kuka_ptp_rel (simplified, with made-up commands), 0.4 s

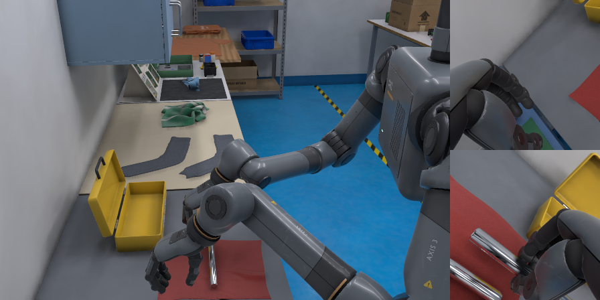R joints 20 20 -44 102 6 -72 39, 554 -33 823, -1 -1 -100, 97 25 -1, 7, tips 17 32 123, 24 55 125, 6 55 124, -13 56 121. L joints 8 32 -20 118 14 -80 34, 549 224 886, -1 -1 -100, -100 -2 1, 32, tips 17 -23 124, 26 -71 125, 6 -71 124, -15 -71 121. Torso joints 666. Base. Camera 351 889 1495, 13 -89 -43, -99 -14 -1

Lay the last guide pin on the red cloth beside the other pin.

R: PTP_REL {A1 4.10, A2 -6.67, A3 -6.40, A4 -7.31, A5 -4.35, A6 0.00, A7 6.52}
R: GRIP(0.0)
L: PTP_REL {A1 0.10, A2 -0.05, A3 -0.11, A4 -0.05, A5 -0.09, A6 -0.07, A7 0.06}
L: GRIP(31.7)
